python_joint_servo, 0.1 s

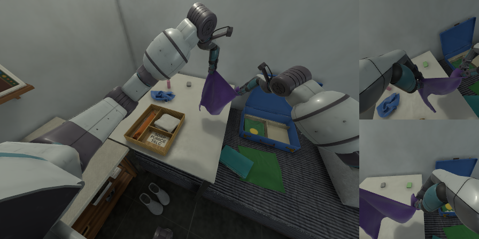R joints 75 40 -52 104 42 -66 81, 819 -78 293, 16 55 -82, 96 -28 0, 0, tips 20 46 154, 28 63 155, 5 60 154. L joints 81 28 -38 98 43 -95 44, 814 99 385, -1 -17 -99, -100 1 1, 0, tips 21 -47 154, 31 -63 155, 7 -61 154. Torso joints 503. Base. Head 22 49. Camera 173 29 689, 61 25 -75, 37 -93 0
right.servo_j([1.316, 0.699, -0.907, 1.823, 0.740, -1.147, 1.418])
right.gripper.move(0.000)
right.move_thumb(0.020, 0.046, 0.154)
right.move_index(0.028, 0.063, 0.155)
right.move_middle(0.005, 0.060, 0.154)
left.servo_j([1.411, 0.483, -0.665, 1.718, 0.749, -1.657, 0.773])
left.gripper.move(0.000)
left.move_thumb(0.021, -0.047, 0.154)
left.move_index(0.031, -0.063, 0.155)
left.move_middle(0.007, -0.061, 0.154)
torso.move(0.503)
base.move(0.000, 0.000, 0.000)
head.move(0.383, 0.849)

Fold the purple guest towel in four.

right.servo_j([1.307, 0.705, -0.902, 1.824, 0.737, -1.134, 1.420])
right.gripper.move(0.019)
right.move_thumb(0.021, 0.035, 0.153)
right.move_index(0.030, 0.081, 0.156)
right.move_middle(0.006, 0.080, 0.155)
left.servo_j([1.409, 0.485, -0.661, 1.717, 0.752, -1.656, 0.773])
left.move_thumb(0.025, -0.077, 0.141)
left.move_index(0.028, -0.041, 0.145)
left.move_middle(0.007, -0.053, 0.149)
